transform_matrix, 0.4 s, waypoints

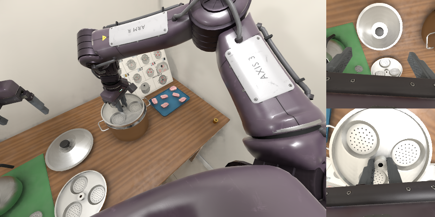R 516 19 195, -1 0 -100, -74 67 1, 23. L 516 324 282, 0 0 -100, 0 -100 0, 110. Base. Camera 128 -25 623, 58 -22 -79, -36 -93 0
right matrix: -0.671 -0.742 -0.007 0.516 -0.742 0.671 0.002 0.019 0.003 0.006 -1.000 0.195; gripper: 0.023
left matrix: 1.000 0.000 0.004 0.516 0.000 -1.000 -0.004 0.324 0.004 0.004 -1.000 0.282; gripper: 0.110
base: 0.000 0.000 0.000

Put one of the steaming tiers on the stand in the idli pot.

right matrix: -0.703 -0.711 0.000 0.542 -0.711 0.703 -0.002 0.018 0.001 -0.002 -1.000 0.181; gripper: 0.013
left matrix: 1.000 0.000 0.004 0.516 0.000 -1.000 -0.003 0.323 0.004 0.003 -1.000 0.282
